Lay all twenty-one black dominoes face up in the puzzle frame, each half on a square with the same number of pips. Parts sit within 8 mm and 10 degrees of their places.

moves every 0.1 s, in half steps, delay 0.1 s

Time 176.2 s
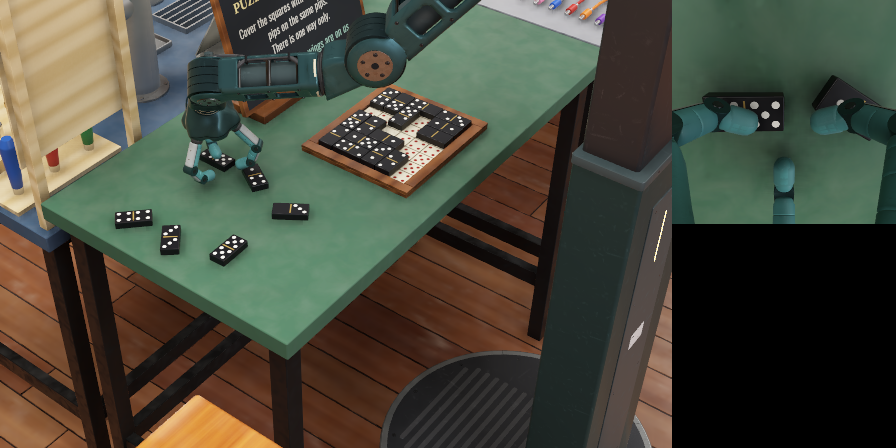C540 R450786635512599506538501408046t500469636i527516636m473516636e514713612

R499502474
R500494486
R499484494
R498476498498496500500
R496470502496486502500t500501499
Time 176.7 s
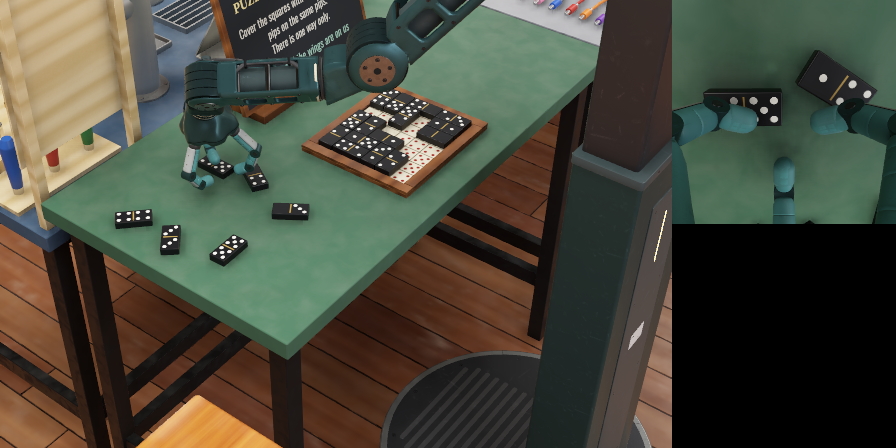C540 R450783631512599505539500408047t500468638i527516636m473516636e515714610

R490456521493460507500
R482446538487436514500
R479462545490436515500
R481486542493452513500
R487500526497474506500
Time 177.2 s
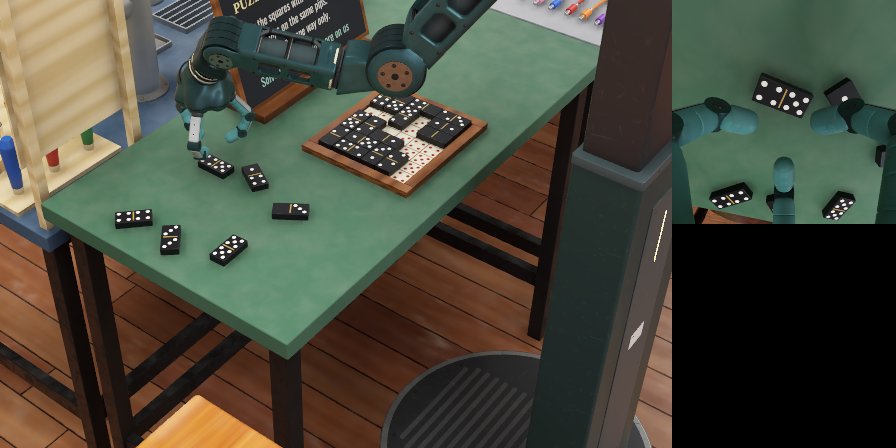C540 R445774639501600500576499435046t500469637i527516636m473516636e523720617

R493500509
hold
hold
R502524504
R501548508
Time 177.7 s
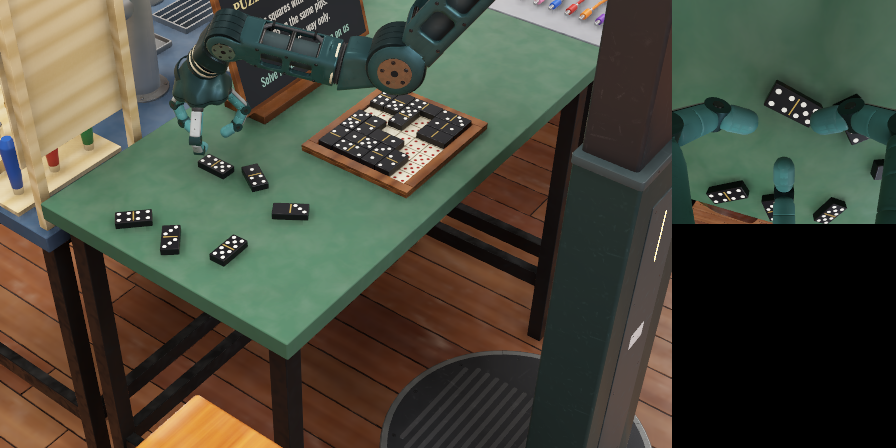C540 R444775641500600500578500438046t500469637i527516636m473516636e523719618

R501556506
R498548504
R500532502
R500516500
hold
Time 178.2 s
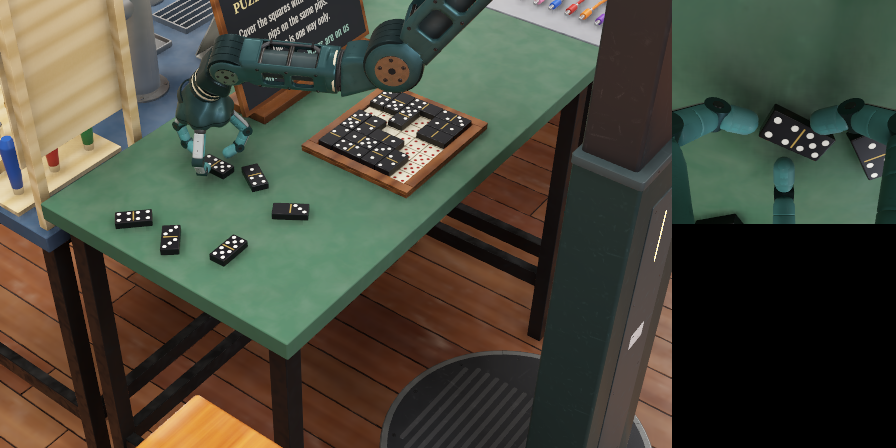C540 R444786642500600500578500438046t500469637i527516636m473516636e522719618

R502502500
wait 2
Rt500501500i498499500m502499500
R500500500t500507500i493496500m507496500
Rt500510500i490494500m510494500
Rt500512500i490494500m510494500
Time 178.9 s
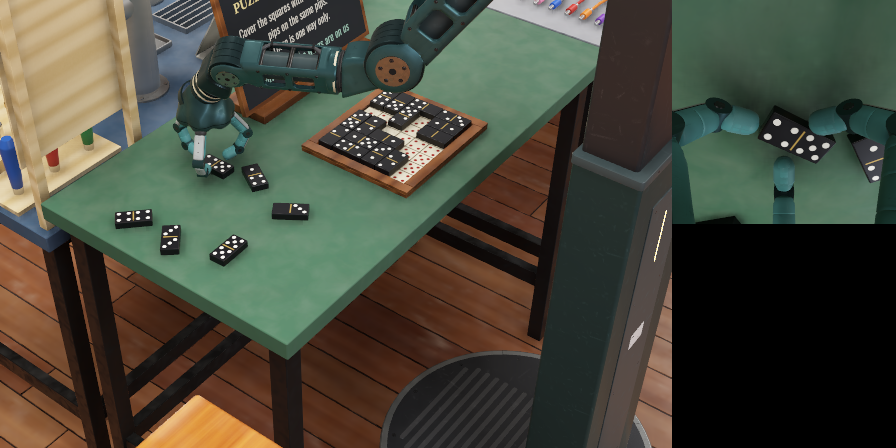C540 R444786642500600500578500438038t500473637i524514637m477513636e522719618

Rt500510500i494496500m504498500
Rt500498498i497498497m503498497
R502500500t500495498
R502492500
R504480500
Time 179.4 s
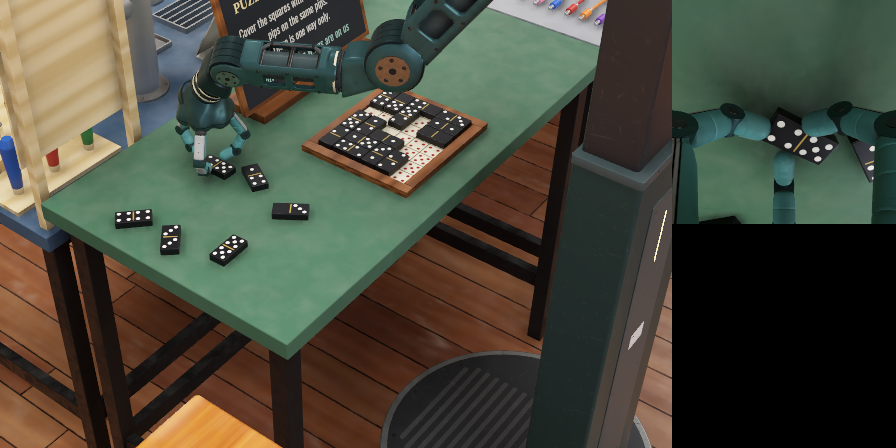C540 R445786642500600500578500438033t500476636i522513637m478513637e523719618

R510468499
R516462498500506502500
R520460496501532508500
R521466494502564514500
R521472492498586520500
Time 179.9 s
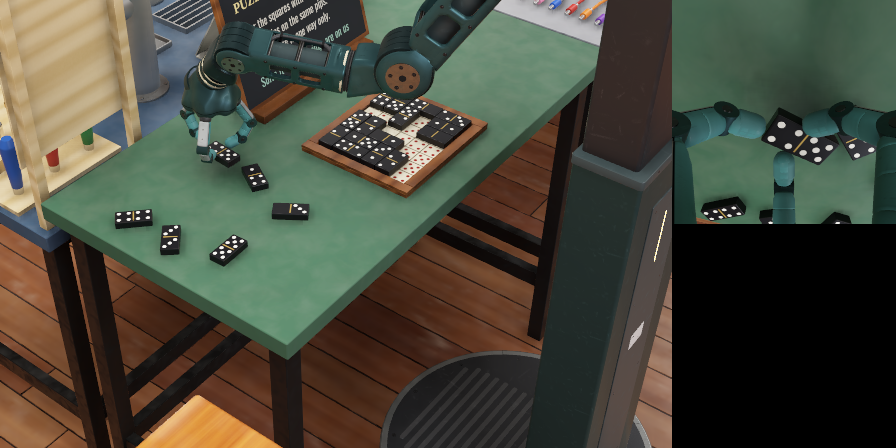C540 R448777641496600501567503426034t500475636i522513637m478513637e528723616

R521478492495594525500
R523484493491596527500
R526488495485596528500
R528492495479596531500
R530494495476594535500
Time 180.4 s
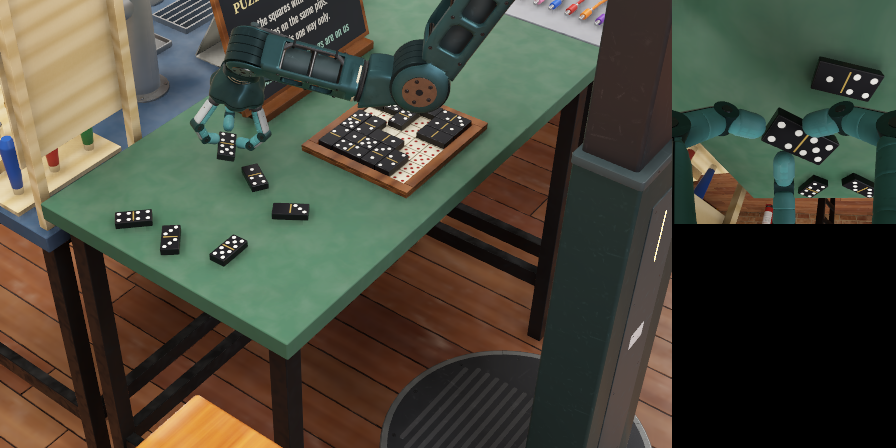C540 R454772639473596504485501401034t500475636i522513637m478512637e533725613

R530496495472590537500
R530496495466588538500
R532496494462586539500
R534498494458582539500
R536500494454580537500
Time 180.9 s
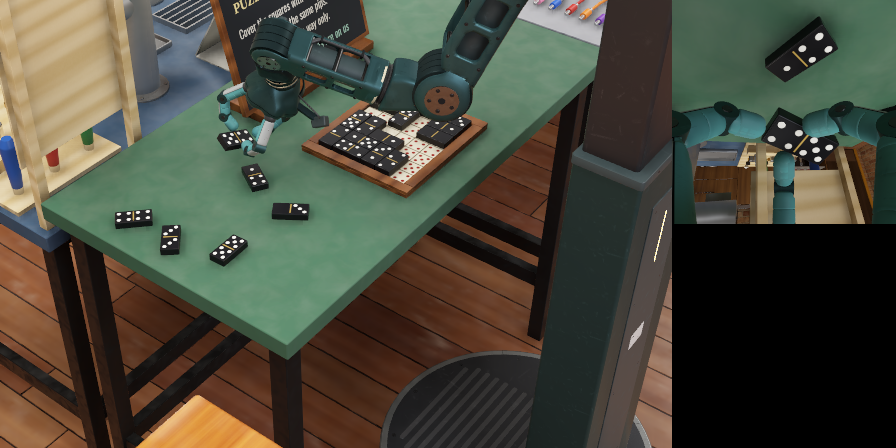C540 R462771638446584511425459448034t500475636i522513637m478512637e545730613

R540498494450580536500
R545498491445580530500
R553500490440578525500
R559502489436576517500
R565502487433576512500
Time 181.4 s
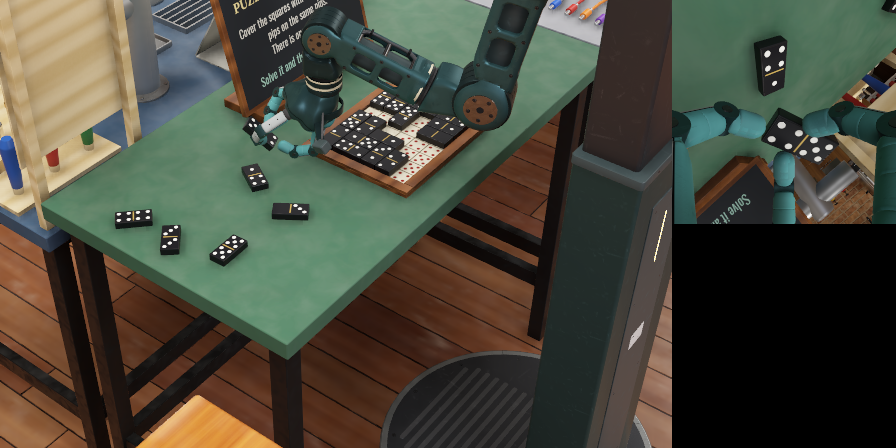C540 R474770636435574517434434534034t500475636i522513637m478512637e562734612

R571502486434576503500
R577502485433576496500
R583504487436576487500
R591506488439578481500
R599508489447580474500
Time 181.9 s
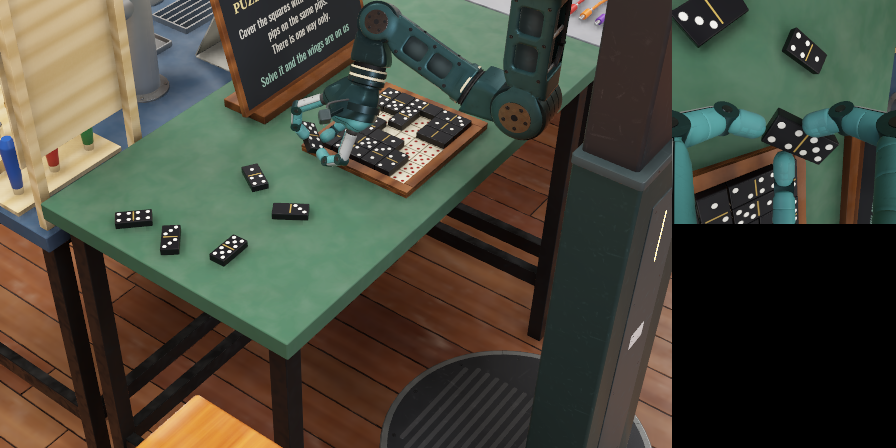C540 R495771632450585512483477596034t500475636i522513637m478512637e575734605

R606512490454582465500
R610520494463582458500
R606528498473576455500
R579530501484558462500
R545526503493536473500
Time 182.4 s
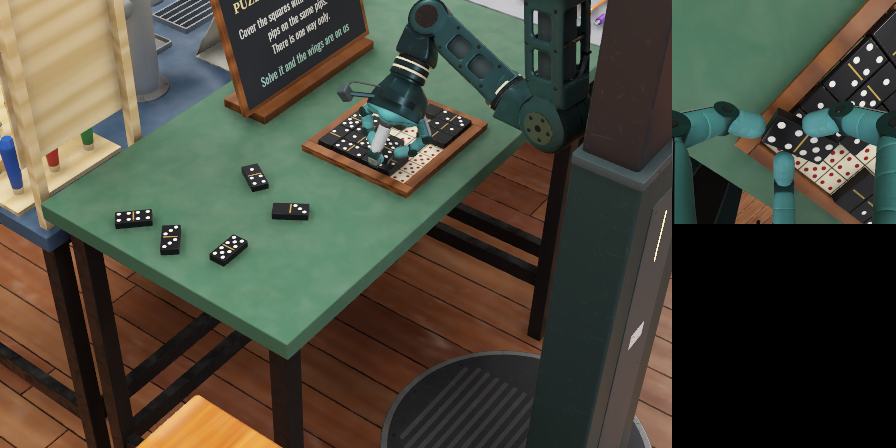C540 R524777631488599503552504585034t500475636i522513637m478513637e582732595

R520516502498518486500
hold
hold
hold
hold
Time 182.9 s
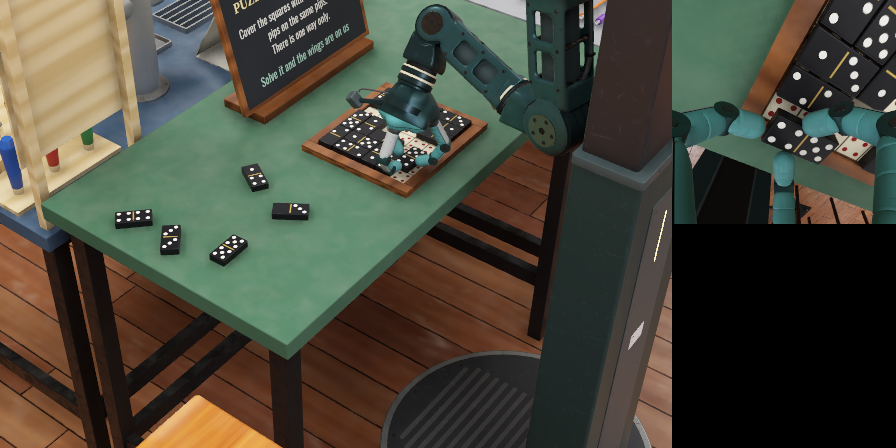C540 R528779631497600502562500578034t500475636i522513637m478513637e583732594

R498504498504498496500
R498510498507496493500
R498514498
R500514498
R498510502
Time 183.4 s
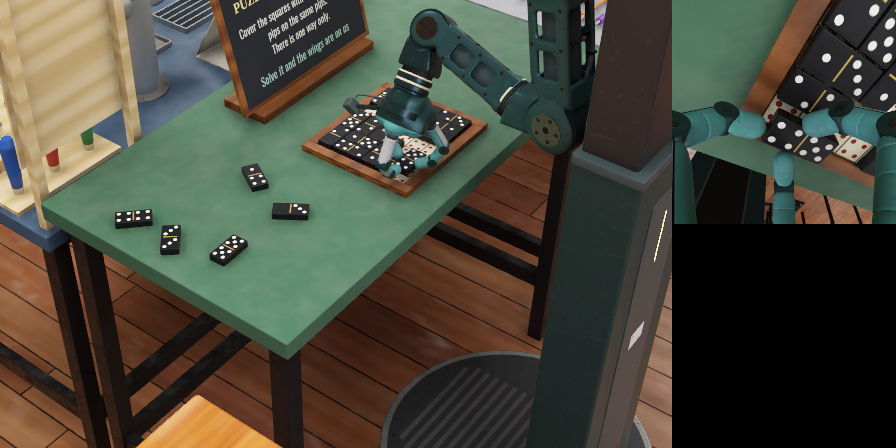C540 R528782631500600505560496580034t500475636i522513637m478513637e584732595

R494506505
R494506505
R498506500
R500506498
R498504496
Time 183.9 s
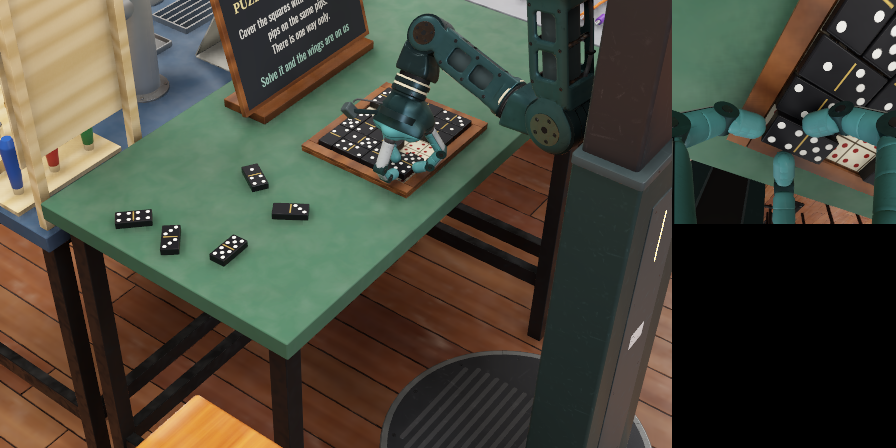C540 R527784631500600505560496580034t500475636i522513637m478513637e584732595

hold
hold
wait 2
Ri498499498m503498498
Rt500497500i501500499m499500499
Rt500495500i504502499m496502499
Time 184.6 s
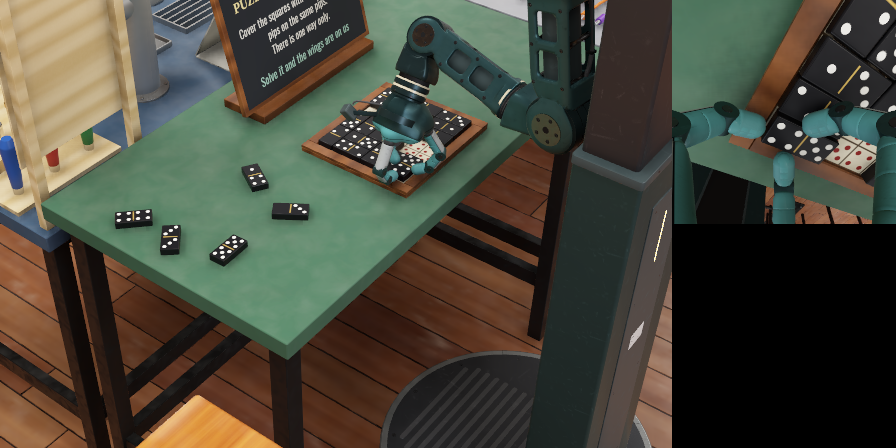C540 R527784631500600505560496580034t500475636i522513637m478513637e584732595

Rt500494501i505503500m495503500
hold
hold
R500494500
R500486500
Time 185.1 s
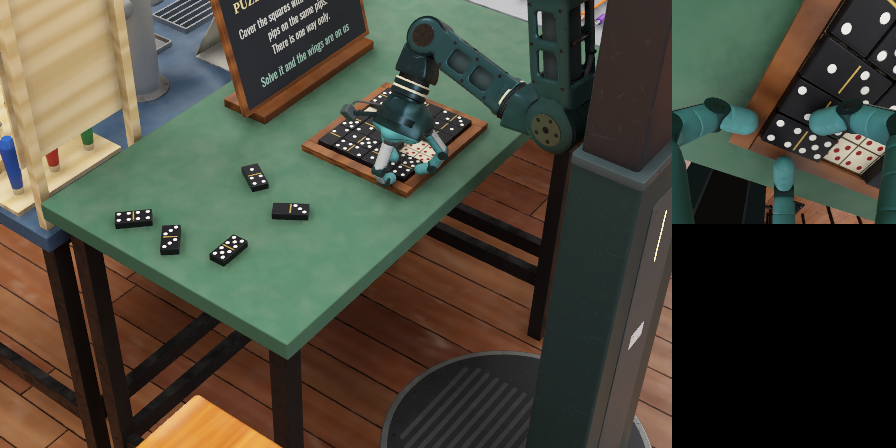C540 R527784631500600505560496580046t500468637i527516636m474515637e584732595

R498474498
R493458495498498502500
R478442482498496502500
R450430465498492502500
R426436448498488500500
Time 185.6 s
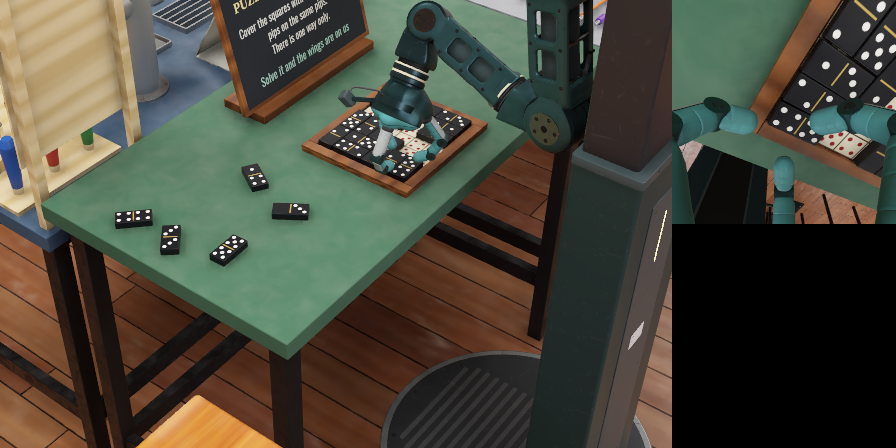C540 R523773628499600505559497581046t500468637i527516636m473515637e582733600

R412456437496484500500
R402474433496482500500
R398488431496482500500
R395494429496482500500
R395498429496482500500
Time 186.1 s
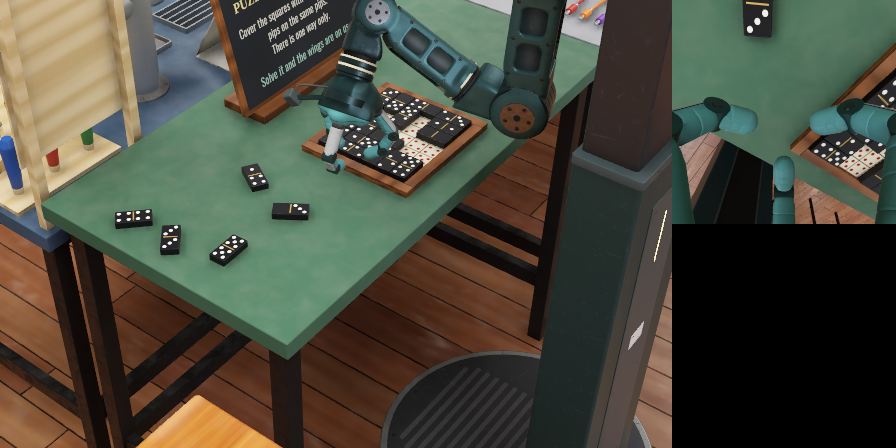C540 R499764611499600503546498589046t500468637i527516636m473515637e563734610

R396500431498482500500
R396500431498482500500
R395500429498482500500
R393500430496480500500
R394502432496480500500
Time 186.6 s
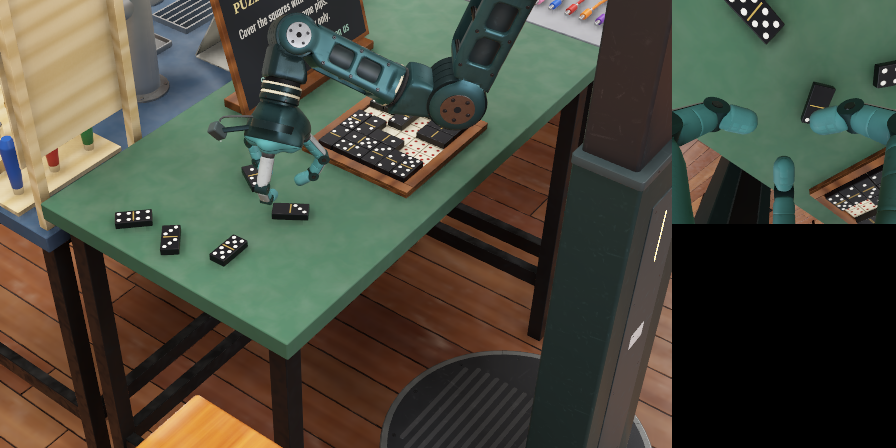C540 R472764591500600502530498595046t500468637i527516636m473515637e536727608

R396502431498482500500
R409500440498484500500
R431498456498488502500
R457500473498492502500
hold
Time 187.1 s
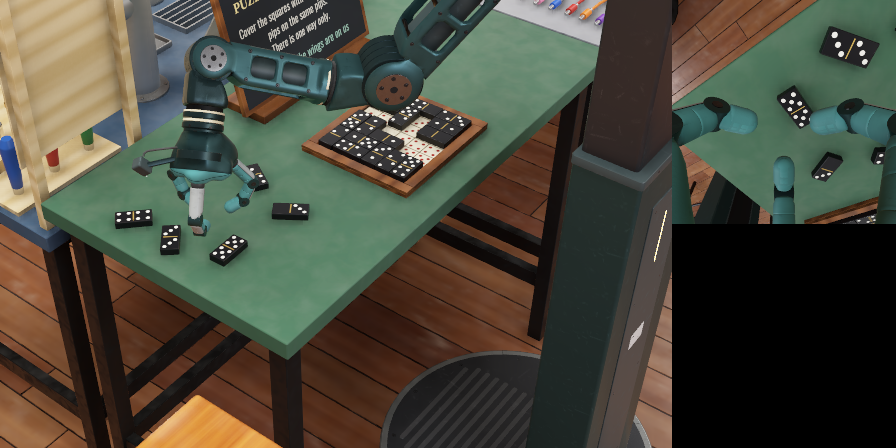C540 R449764576501600501516499599046t500468637i527516636m473515637e516714601

hold
hold
R500500500
hold
R498502500
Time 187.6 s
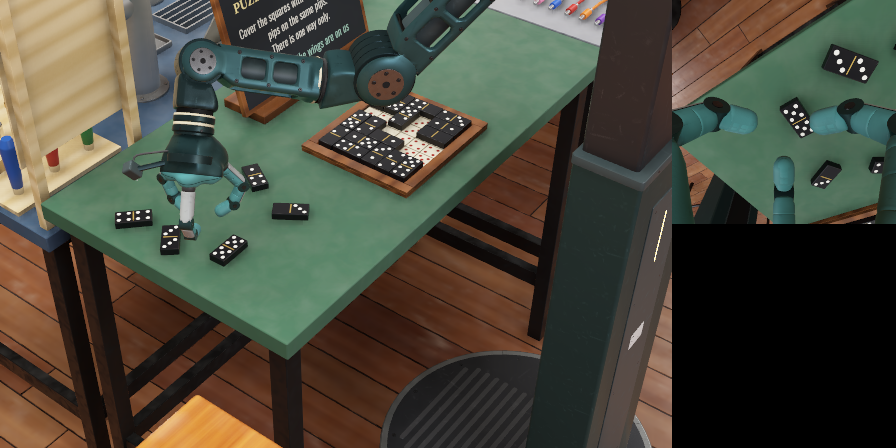C540 R448764575500600500515500599046t500468637i527516636m473515637e515714601

R498502500
R498500500
hold
hold
B501500500
B510500500
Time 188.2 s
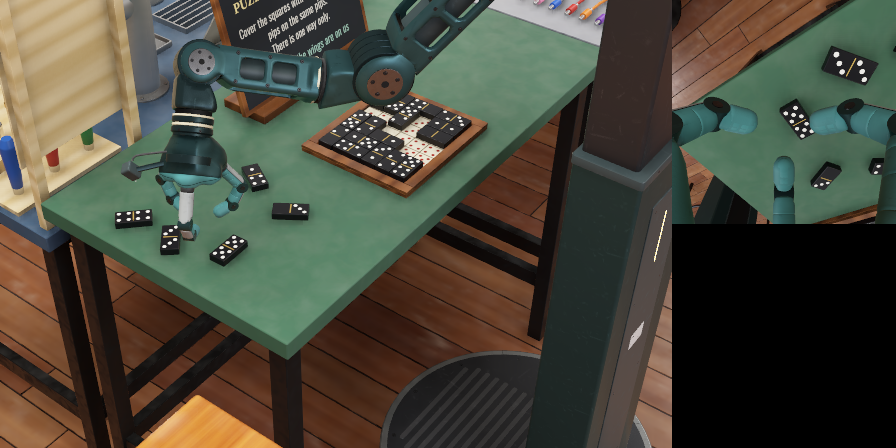C540 R447764575500600500515500599046t500468637i527516636m473515637e515714601

B524500500
B537500500
B542500500
B537500499
B523500499
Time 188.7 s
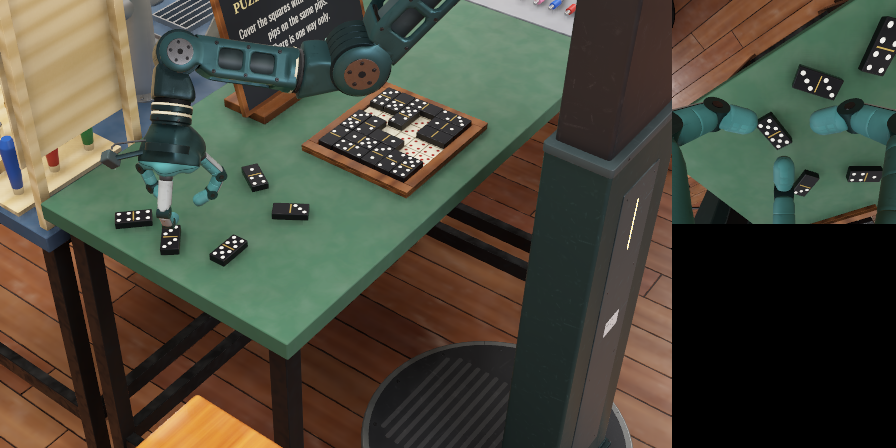C540 R435764585500600500515500599046t500468637i527516636m473515637e501714612

hold
hold
hold
hold
hold
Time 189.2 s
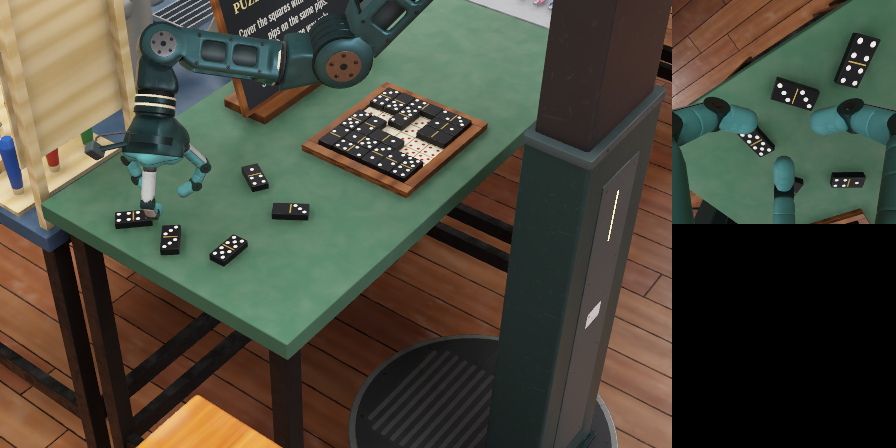C540 R433763587500600500516500599046t500468637i527516636m473515637e500714613

hold
hold
hold
hold
R500510500e500510500
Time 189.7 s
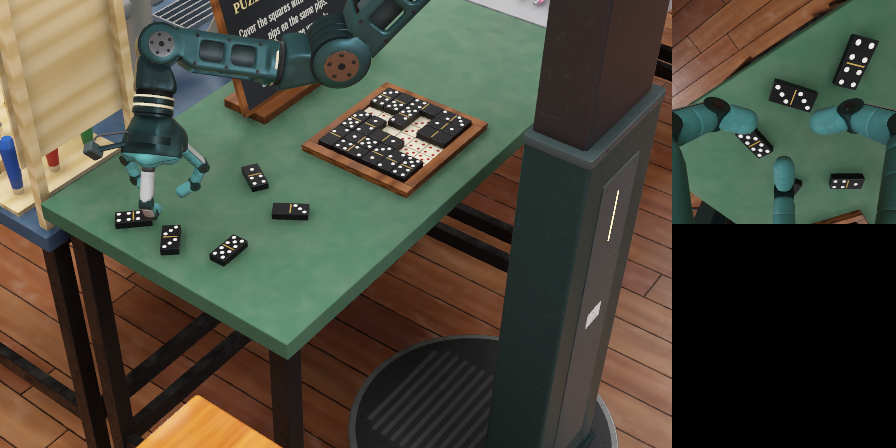C540 R432764587500600500516500599046t500468637i527516636m473515637e500714614

R498528502e500528500
R498542502e500540500
R500542500e500542500
R500534500e500538500
R502518500e500522500
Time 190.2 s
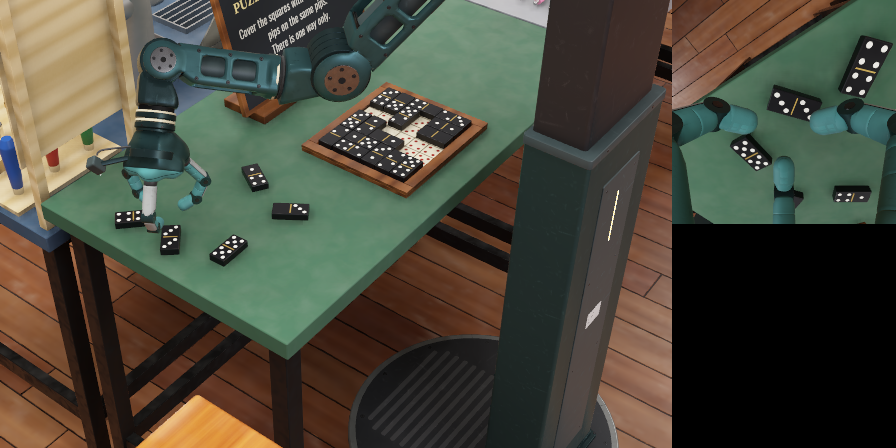C540 R432773587500600500516500599046t500468637i527516636m473515637e500723614

hold
R500500500
hold
hold
R500524500
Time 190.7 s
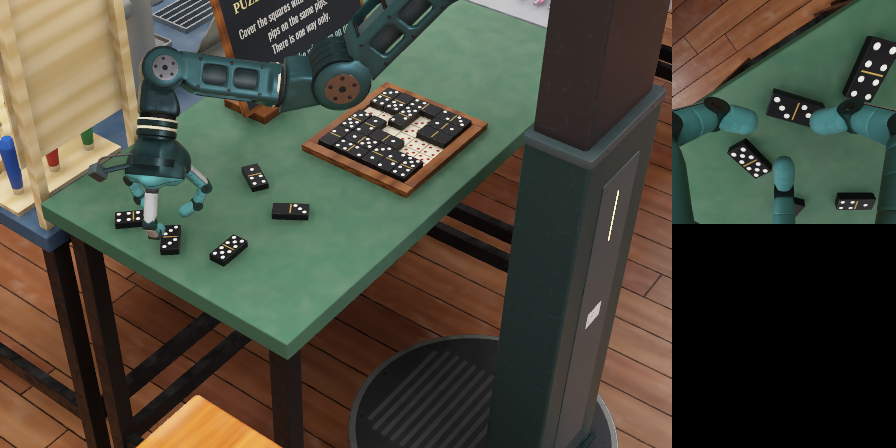C540 R432774587500600500516500599046t500468637i527516636m473515637e500724614

R500548500
R500556500
R500548500
R500530500
R500516500
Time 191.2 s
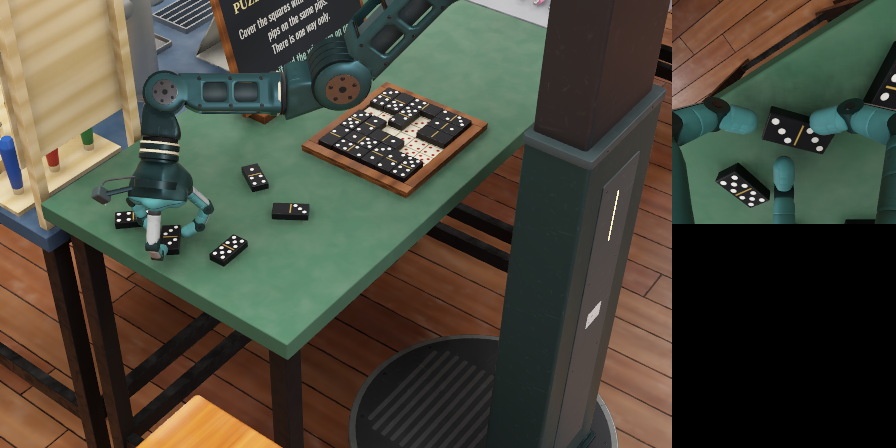C540 R432786587500600500516500599046t500468637i527516636m473515637e500724614

hold
hold
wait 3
R502500502
hold
hold
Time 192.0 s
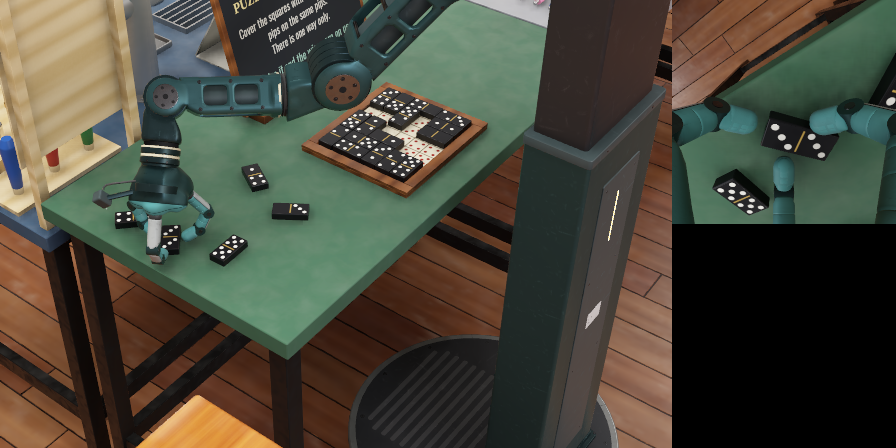C540 R432786587500600500516500599046t500468637i527516636m473515637e500724614

hold
Rt500505500i495497500m505497500
Rt500510500i491495500m510494500
Rt500510500i490494500m511494500
Rt500511500i490494500m509495500
Rt500498499i498499498m503498497
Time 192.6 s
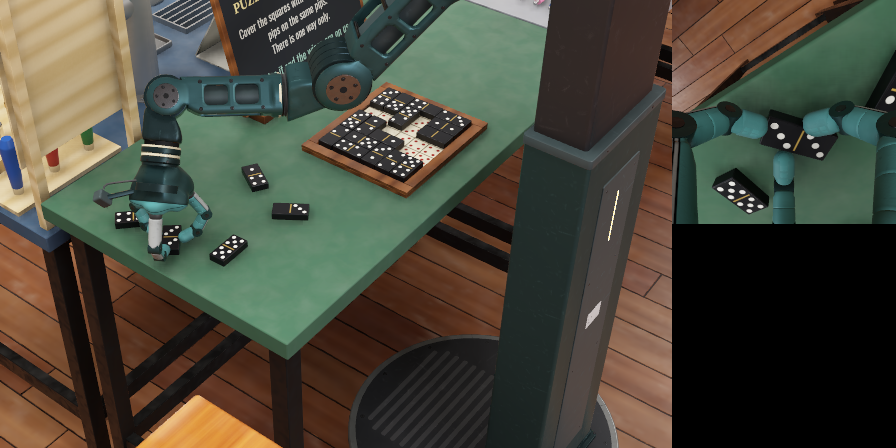C540 R432786587500600500516500599032t500478638i522513639m479512639e500724614

R500502500t500497498i497498496m504498496
R500498502
R502484502
R509474505
R515466510
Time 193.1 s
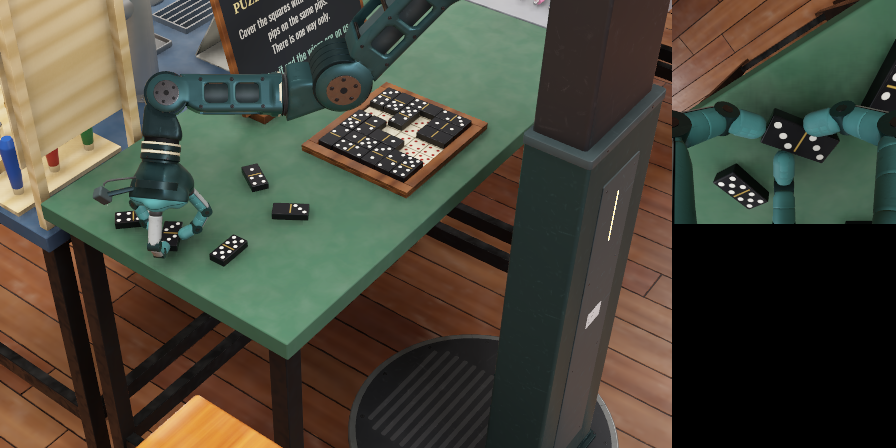C540 R433783588500600500516500599034t500475636i523513637m479512637e501725614

R529460523503492508500
R549456539510474519500
R571458554518458530500
R588464566522450538500
R599474577527446539500
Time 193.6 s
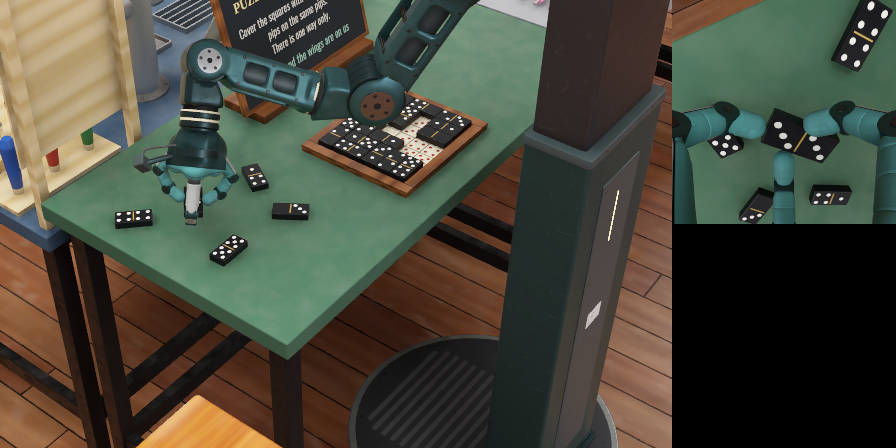C540 R447773600477597507490490599034t500475636i523513637m479512637e520737618

R604484585531444541500
R603492589537444542500
R597498594543444541500
R590502599548442535500
R578502602555440524500
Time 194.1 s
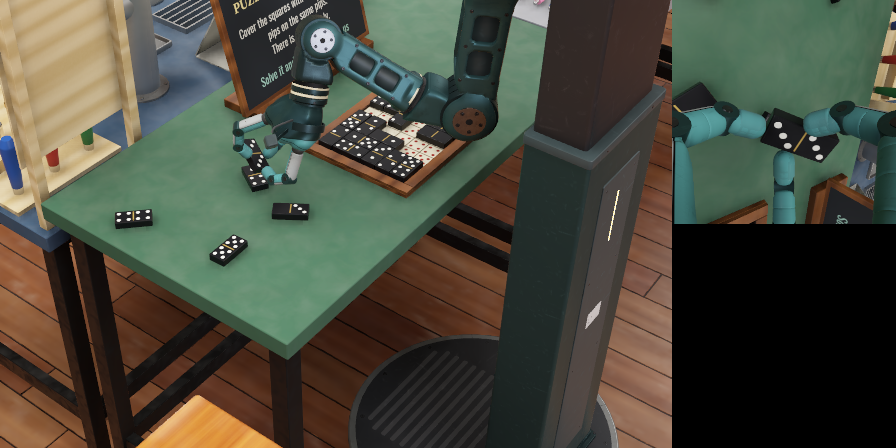C540 R472770625437577514454449573034t500475636i523513637m479512637e559744620

R568502603564438513500
R562502604572436498500
R562502604575434483500
R572504603571432468500
R585506593562434457500
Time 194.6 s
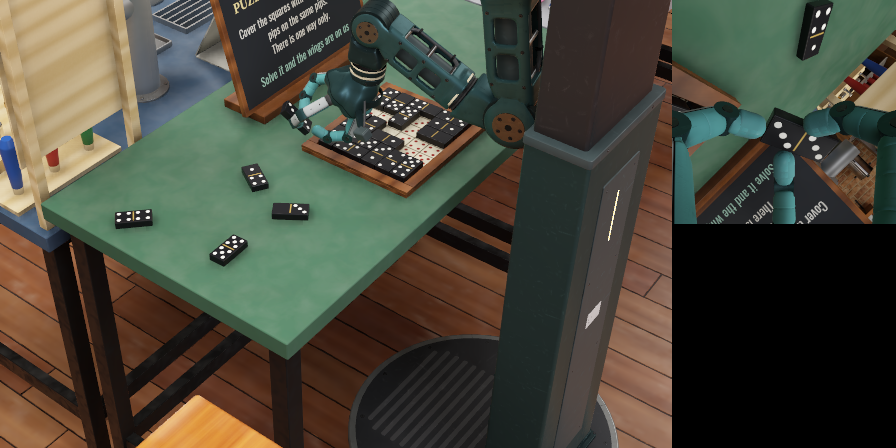C540 R489770652430570515429430496034t500475636i523513637m479512637e570742613

R601508575548438446500
R613512558533446440500
R620512543519456437500
R625514534509462435500
R624516528504466429500
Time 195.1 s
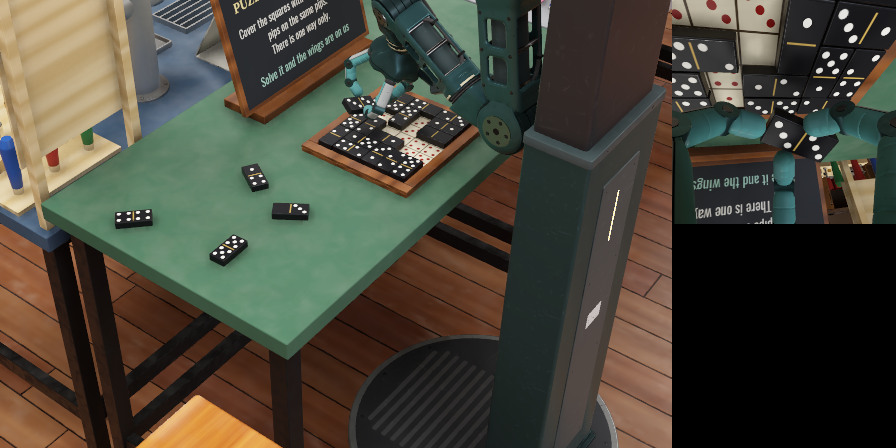C540 R520773667467594510420478444034t500475636i523513637m479512637e567742609

R611520520504470431500
R578526511504476443500
R547526503502484462500
R520516500500492480500
hold
